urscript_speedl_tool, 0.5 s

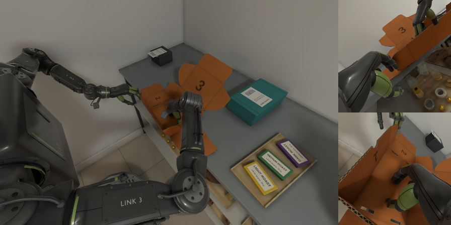R -13 591 473, 1 100 0, -48 0 88, 48, tips 15 16 124, 24 80 125, 6 78 125, -10 40 66, -22 39 60. L -226 584 607, 57 82 10, -79 58 -20, 47, tips 15 -16 125, 24 -77 125, 6 -78 126, -10 -40 66, -21 -39 59. Base. Camera 1428, -5 75 65, 100 7 0

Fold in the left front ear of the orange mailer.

speedl(in_tool([0.000, 0.000, 0.000, 0.00, 0.00, 0.00]), a=5) # right
rq_move(121) # right
set_thumb([0.000, 0.000, 0.000]) # right
set_index([0.000, -0.005, 0.000]) # right
set_middle([0.000, 0.000, 0.000]) # right
set_ring([0.000, 0.000, 0.000]) # right
set_little([0.000, 0.000, 0.000]) # right
speedl(in_tool([0.051, -0.068, 0.004, -0.47, 0.49, -0.04]), a=5) # left
rq_move(130) # left
set_thumb([0.000, 0.000, 0.000]) # left
set_index([0.000, 0.000, 0.000]) # left
set_middle([0.000, 0.000, 0.000]) # left
set_ring([0.000, 0.000, 0.000]) # left
set_little([0.000, 0.000, 0.000]) # left
set_base([0.000, 0.000, 0.000])
